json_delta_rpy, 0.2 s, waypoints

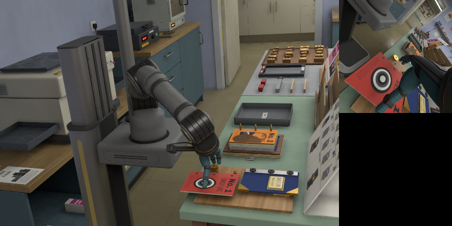R 370 -322 43, 3 1 -100, 0 100 1, 81, tips 13 -27 93, 18 105 94, 3 105 95. Base. Camera 635 -1274 588, -34 88 -34, 94 32 -10

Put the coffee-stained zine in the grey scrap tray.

{"arm": {"position": {"x": 23.1, "y": 83.8, "z": 52.8}, "rotation": {"roll": 0.8, "pitch": -1.1, "yaw": 0.0}, "thumb": {"thumb_x": -0.6, "thumb_y": 0.1, "thumb_z": 0.0}, "index": {"index_x": -0.1, "index_y": 0.3, "index_z": -0.4}, "middle": {"middle_x": 0.0, "middle_y": 0.1, "middle_z": -0.1}}, "base": {"forward": 0.0, "left": 0.1, "turn_left": 0.0}}
